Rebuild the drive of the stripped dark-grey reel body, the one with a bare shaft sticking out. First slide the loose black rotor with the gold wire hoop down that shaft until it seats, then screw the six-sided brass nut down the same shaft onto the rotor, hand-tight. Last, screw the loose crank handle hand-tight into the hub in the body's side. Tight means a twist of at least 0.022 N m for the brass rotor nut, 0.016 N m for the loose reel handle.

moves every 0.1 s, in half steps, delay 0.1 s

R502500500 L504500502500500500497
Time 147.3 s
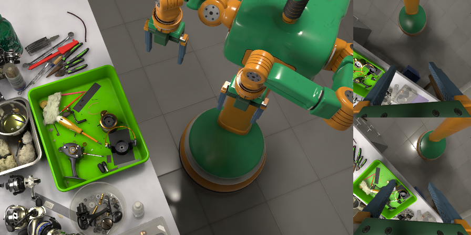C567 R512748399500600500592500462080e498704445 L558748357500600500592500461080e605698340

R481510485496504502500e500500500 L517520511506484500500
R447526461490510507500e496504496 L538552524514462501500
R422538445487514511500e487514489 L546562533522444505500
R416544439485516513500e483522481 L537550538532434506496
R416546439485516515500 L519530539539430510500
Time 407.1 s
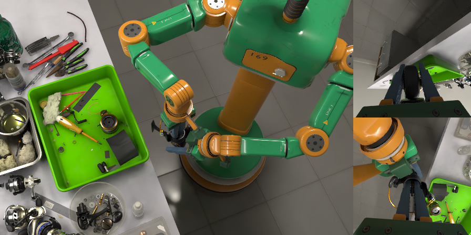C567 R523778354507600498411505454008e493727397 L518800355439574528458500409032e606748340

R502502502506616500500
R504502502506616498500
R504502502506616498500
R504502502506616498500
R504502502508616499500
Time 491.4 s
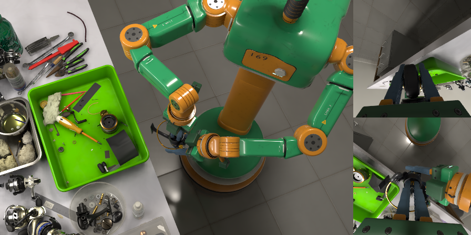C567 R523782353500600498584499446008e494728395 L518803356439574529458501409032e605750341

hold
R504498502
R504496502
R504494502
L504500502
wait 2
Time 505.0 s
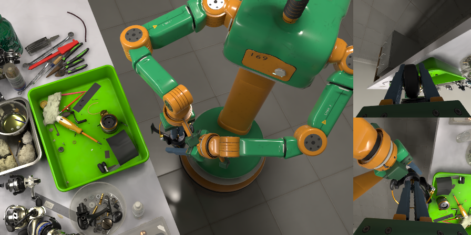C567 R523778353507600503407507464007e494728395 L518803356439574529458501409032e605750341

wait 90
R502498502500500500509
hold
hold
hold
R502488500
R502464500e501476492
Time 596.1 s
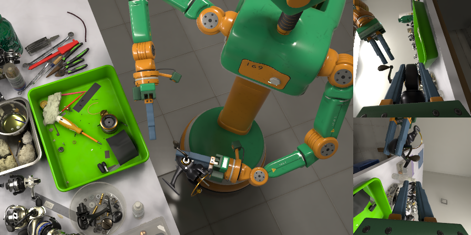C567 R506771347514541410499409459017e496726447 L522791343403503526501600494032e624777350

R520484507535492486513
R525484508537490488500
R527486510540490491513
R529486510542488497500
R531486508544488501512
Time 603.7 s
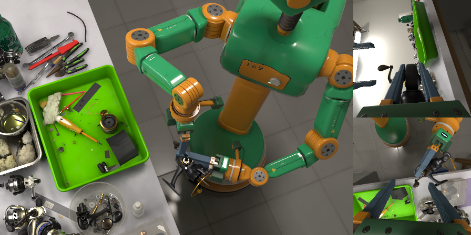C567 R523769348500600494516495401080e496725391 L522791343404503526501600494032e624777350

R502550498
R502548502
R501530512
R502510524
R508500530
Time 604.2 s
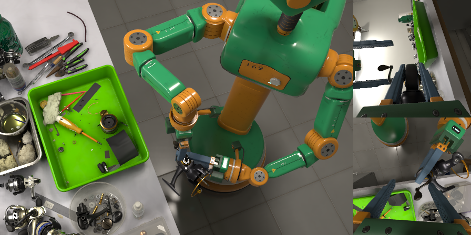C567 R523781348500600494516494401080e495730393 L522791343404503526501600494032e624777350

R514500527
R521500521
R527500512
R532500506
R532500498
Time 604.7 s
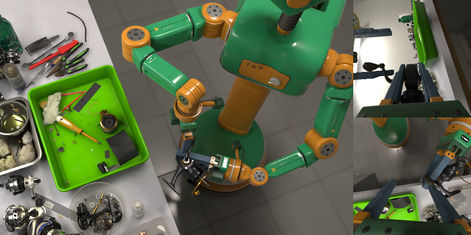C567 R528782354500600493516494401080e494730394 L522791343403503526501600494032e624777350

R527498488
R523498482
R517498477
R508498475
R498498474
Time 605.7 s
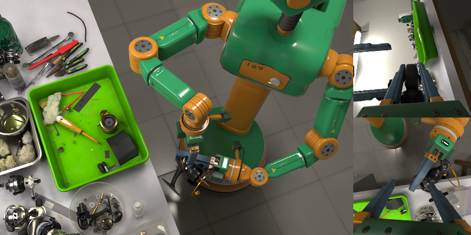C567 R529781344500600494516494401080e498729387 L522791343404503526501600494032e624777350

R477500514
R481500519
R488500525
R496502530
R506502530
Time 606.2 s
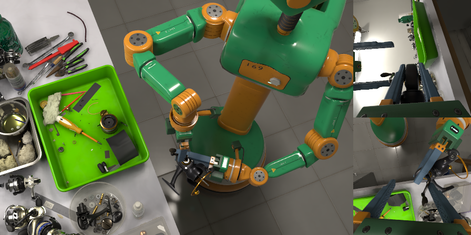C567 R523781349500600493516493401080e494730394 L522791343404503526501600494032e624777350

R514500527
R522500523
R527500516
R530500506
R532500498
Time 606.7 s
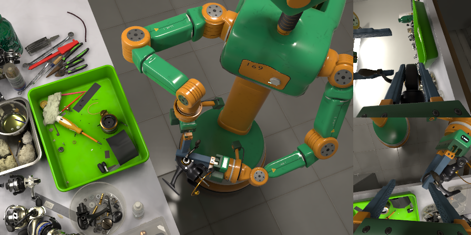C567 R527782354500600493516493401080e494730395 L522791343404503526501600494032e624777350

R527500490
R525498484
R517498479
R508498473
R498498474
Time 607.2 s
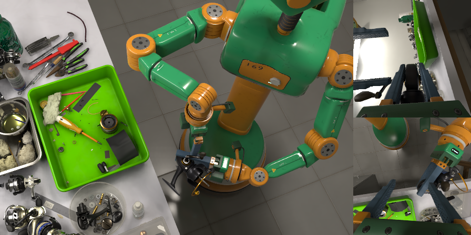C567 R533781351500600494516494401080e497730389 L522791343403502526501600495032e624777350

R490498477
R485498481
R481498487
R486498495
hold
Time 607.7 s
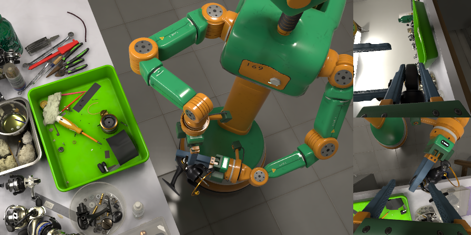C567 R530781345500600494516494401080e498730387 L522791343404503526501600494032e624777350

hold
hold
hold
R490500503
R480500505
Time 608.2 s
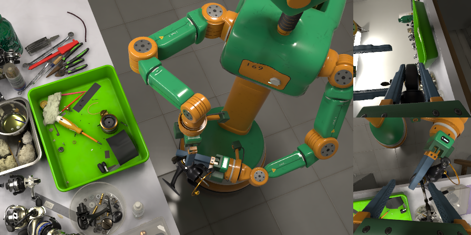C567 R529781344500600494516494401080e498730387 L522791343403503526501600494032e624777350

R477500514
R479500519e489494519
R486500525
R496500528
R504502530
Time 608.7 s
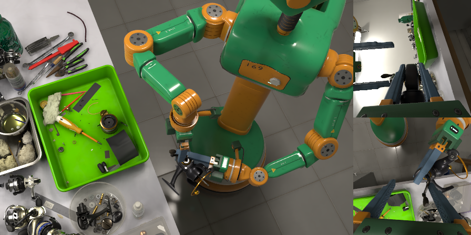C567 R523781348500600493516493401080e494729394 L522791343404503526501600494032e624777350

R512502527
R520500523
R527500516
R531500508
R532500502
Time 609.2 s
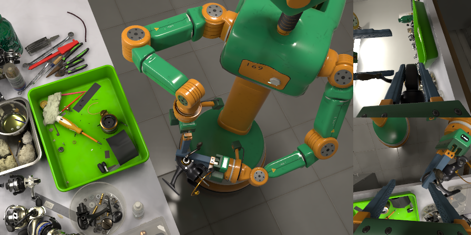C567 R526782354500600493516493401080e494729395 L522791343404503526501600494032e624777350

R528498492
R525498484
R519498479
R510498475
R500498474
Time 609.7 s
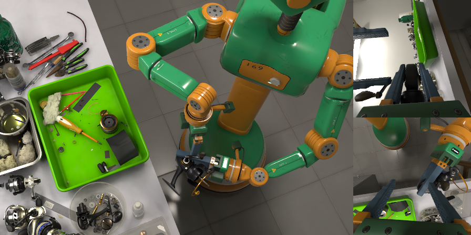C567 R533781351500600494516494401080e497729389 L522791343403502526501600495032e624777350

R492498476
R485498481
R479498487
R474498494
R472500502
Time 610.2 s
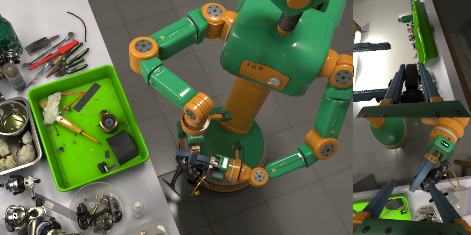C567 R530781345500600494516494401080e498729387 L522791343404503526501600494032e624777350

R477500512
R481500519
R486500525
R494502528
R502502530
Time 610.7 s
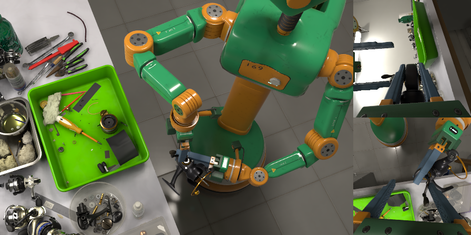C567 R524781347500600493516493401080e495730392 L522791344404503526501600494032e624777350

R510500527
R520500523
R525500516
R529500510
R530500502
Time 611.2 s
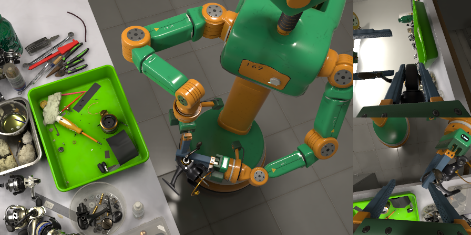C567 R526782354500600493516493401080e494730395 L522791343404503526501600494032e624777350

R530500492
R527498486
R521498481
R512498475
R502498474
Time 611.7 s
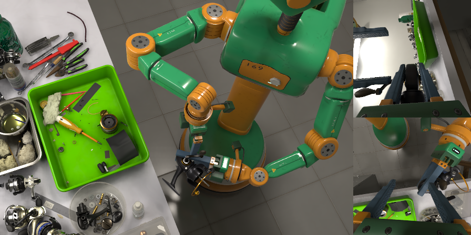C567 R533781351500600494516494401080e497729389 L522791343403502526501600495032e624777350

R492498476
R489498481
R487498487
R490498493
R492498497 L502498502
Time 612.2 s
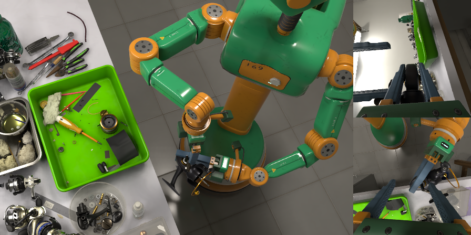C567 R531781345500600494516494401080e499729387 L522791343403503526501600494032e624777350

hold
hold
R502500502
hold
hold
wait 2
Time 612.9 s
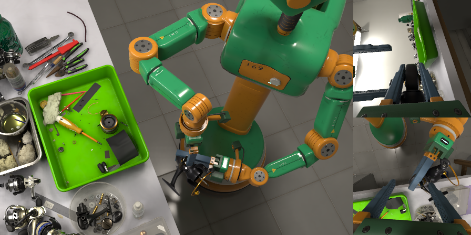C567 R530781344500600494516494401080e498729387 L522791343403503526501600494032e624777350

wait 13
R500498502
R498498502500502502500
R498498502
hold
R500500502
R498500502
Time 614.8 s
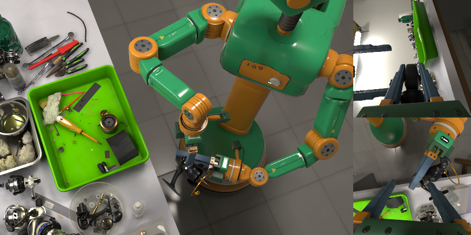C567 R529781344499600494515494401080e498729387 L522791343404503526501600494032e624777350

R498500502
R498498502
hold
R500500500
R500500500
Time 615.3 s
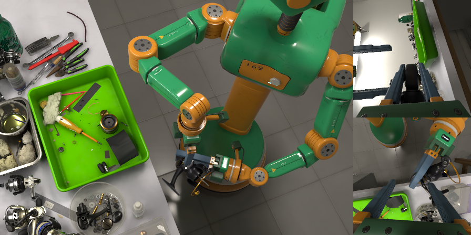C567 R528781344499600494515494401080e498729388 L522791343404503526501600494032e624777350

R500500502
R498498502
hold
R500500502
R500500504
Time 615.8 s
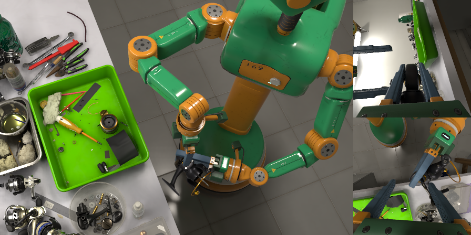C567 R527781344499600494515494401080e498729388 L522791343404503526501600494032e624777350

hold
R500500502
R500500502
R498500502
hold
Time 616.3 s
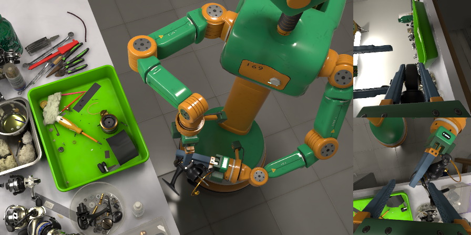C567 R527781344499600494515494401080e498729388 L522791343404503526501600494032e624777350

R502500502 L502498502
hold
hold
R502498502
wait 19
R500500504
hold
hold
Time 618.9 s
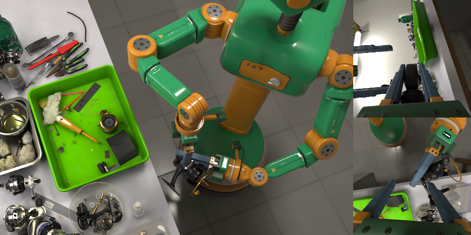C567 R527781345499600494515494401080e497729388 L522791343404503526501600494032e624777350

hold
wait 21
R500500504
hold
hold
hold
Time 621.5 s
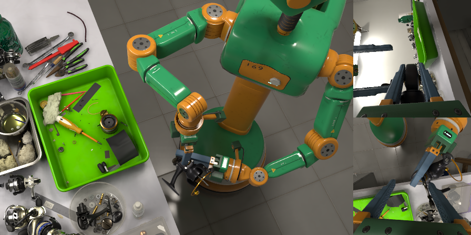C567 R526781345499600494515494401080e497729389 L522791343404503526501600494032e624777350

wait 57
R502498504
hold
R500498504
hold
hold
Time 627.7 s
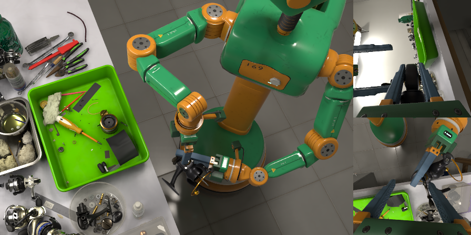C567 R526781345499600494515494401080e497729389 L522791343404503526501600494032e624777350

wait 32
R500500504
hold
hold
R500500504
R498500504
R502500502 L502498502500500500500
